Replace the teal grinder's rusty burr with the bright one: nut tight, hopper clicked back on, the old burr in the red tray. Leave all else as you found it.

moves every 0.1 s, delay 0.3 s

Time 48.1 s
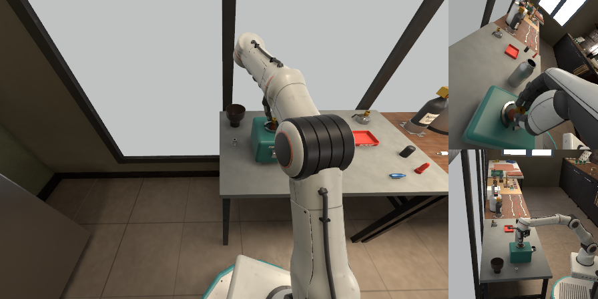C546 R553608404501600499599499489015t522548676i533584678m509584677r486557586l470557578e535553302

R502498498501457501500m500497499r499501497l500501497
R502498497502455501500
R502498497502456501500
R502498498502461501500t498510497r500502499l500501499
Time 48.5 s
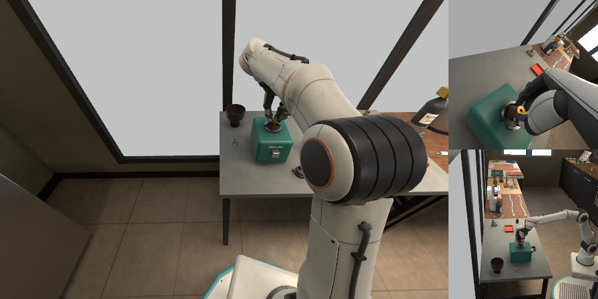C546 R553608404501600499591499542015t523547676i533584678m509583677r486558582l469559574e538541286

R502499498502467502500
R502499498502470502500
R502499498502471501500
R502499498501472501500
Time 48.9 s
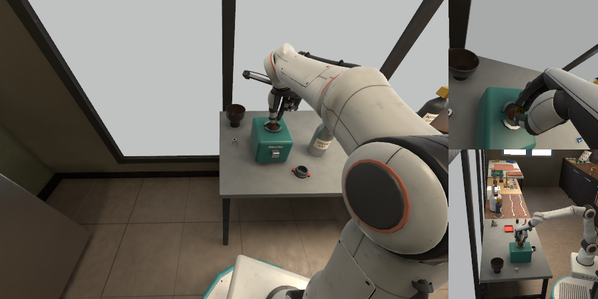C546 R553608404501600500549499587015t523548676i533584678m509584677r486560580l469559572e543535270

R501498498501474502500
R501498499501474502500
R501498499501473501500
R501498499501472501500
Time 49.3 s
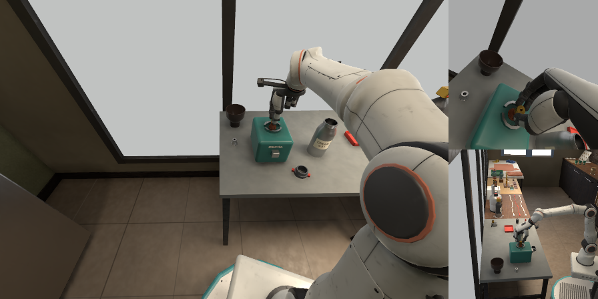C546 R553608403501600501509499600015t522549676i533585678m509584677r486560580l469560572e546534267

R501498499501473502500t498509497r499501499
R501498499500471502500
R501498500500468502500
R501498500500465502500
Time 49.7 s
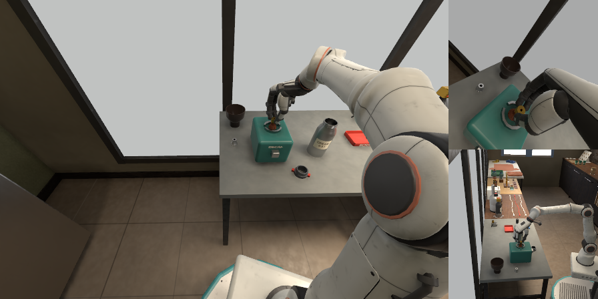C546 R553608403501600502469499595015t522549676i533585678m509585677r486560580l469560572e548535270

R501497500500462501500
R501497500500459501500
R501497500500460502500
R501497500499462502500
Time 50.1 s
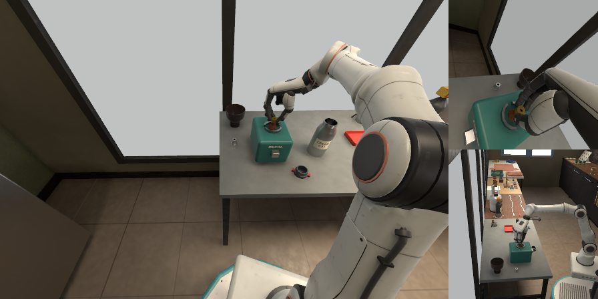C546 R553608403499600502428498569015t521548676i533584678m509585677r485561579l469560572e554540282

R500497500499466501500
R500497500499470501500
R500496500499479501500
R500494500498490500500
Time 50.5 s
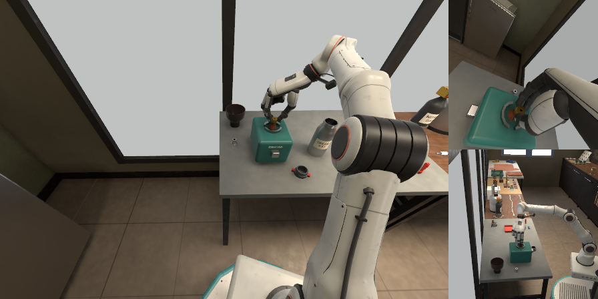C546 R554608403499600502402498518015t521549676i533585678m509585678r485561579l469560572e560552300

R499493499
hold
R500496498t499508498i499493497
Rt500502500i500497499m500499500l501499501
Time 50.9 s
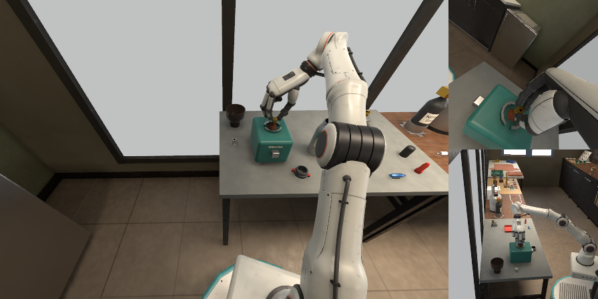C546 R554607404498600500400499493015t521549675i534586678m509585678r485561579l469560572e562565313

Rt502501500r500500502l501499502
R500502499t502499501i500502501m500500499r500499502
R500505498t502492501i500508501m500506500r500498506l501499502
R500505498t501484502i501515501m500513501r501495507l501499506
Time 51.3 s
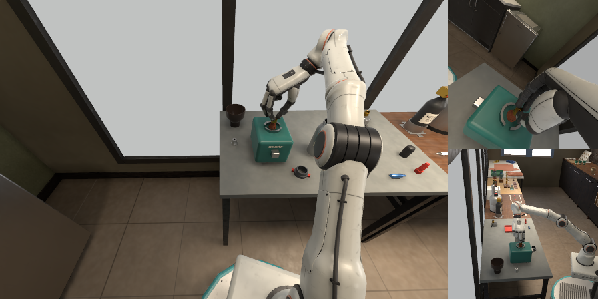C546 R554606404498600500400498493007t520554675i533581676m509583677r485561579l469559572e562566314

Rt501482502i501515501m500514501r500498510l501497510
R500502499t500486501
Rt500494500i500504500r500501505
R501499499501506500500r500500503l500500502
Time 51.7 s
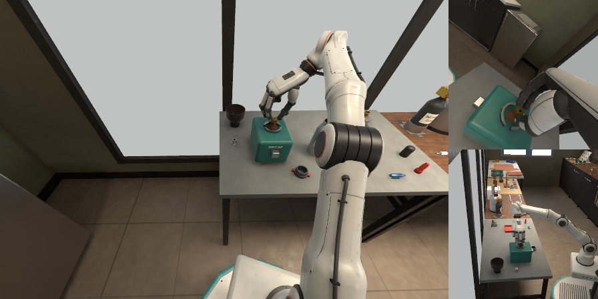C546 R554608404499600500400498493027t521543676i533591678m509592678r486557586l469558577e562566314

R502501499500516500500
R502500498500525500500
R501500498501531500500
R500498498502535500500
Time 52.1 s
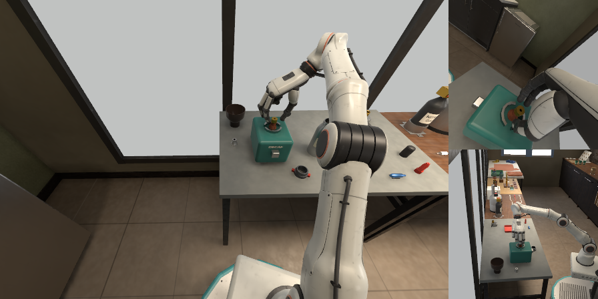C546 R554608404499600500400499496042t521534676i534598678m509598678r486557593l470556584e562564312

R500498498502539500500t500501500
R500498498501541499500
R500498498501540499500
R500499498502538499500
